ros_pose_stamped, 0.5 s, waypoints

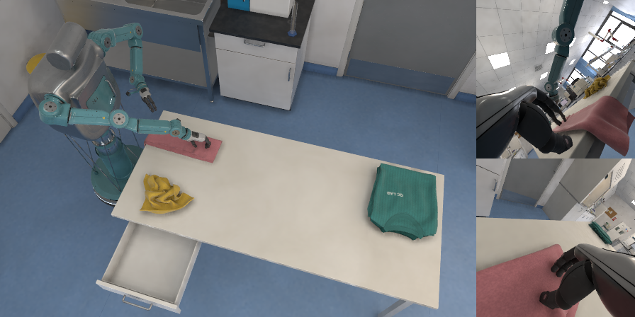R 652 18 842, 2 1 -100, 95 32 2, 42, tips 16 18 125, 21 75 125, 4 76 125. L 312 149 880, 59 -49 -65, -50 41 -76, 50, tips 15 -14 124, 21 -79 125, 4 -80 125. Base. Camera 1263 -1057 2678, -18 49 -85, 95 30 -3
right_pose: {position: {x: 0.6523, y: 0.0179, z: 0.8417}, orientation: {x: 0.582, y: 0.813, z: 0.010, w: 0.006}}
right_gripper: {position: 0.0422}
right_thumb: {thumb_x: 0.0156, thumb_y: 0.0182, thumb_z: 0.1248}
right_index: {index_x: 0.0211, index_y: 0.0754, index_z: 0.1254}
right_middle: {middle_x: 0.0044, middle_y: 0.0756, middle_z: 0.1250}
left_pose: {position: {x: 0.3117, y: 0.1488, z: 0.8803}, orientation: {x: -0.388, y: 0.820, z: -0.381, w: 0.180}}
left_gripper: {position: 0.0503}
left_thumb: {thumb_x: 0.0150, thumb_y: -0.0142, thumb_z: 0.1244}
left_index: {index_x: 0.0212, index_y: -0.0794, index_z: 0.1250}
left_middle: {middle_x: 0.0042, middle_y: -0.0796, middle_z: 0.1248}
base: {forward: 0.0000, left: 0.0000, turn_left: 0.000}

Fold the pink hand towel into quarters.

right_pose: {position: {x: 0.6436, y: 0.0181, z: 0.8546}, orientation: {x: 0.582, y: 0.813, z: 0.010, w: 0.006}}
right_gripper: {position: 0.0438}
right_thumb: {thumb_x: 0.0155, thumb_y: 0.0172, thumb_z: 0.1248}
right_middle: {middle_x: 0.0044, middle_y: 0.0767, middle_z: 0.1250}
left_pose: {position: {x: 0.3118, y: 0.1489, z: 0.8802}, orientation: {x: -0.388, y: 0.820, z: -0.381, w: 0.180}}
left_gripper: {position: 0.0504}
left_thumb: {thumb_x: 0.0148, thumb_y: -0.0143, thumb_z: 0.1244}
left_index: {index_x: 0.0213, index_y: -0.0802, index_z: 0.1252}
left_middle: {middle_x: 0.0037, middle_y: -0.0800, middle_z: 0.1255}
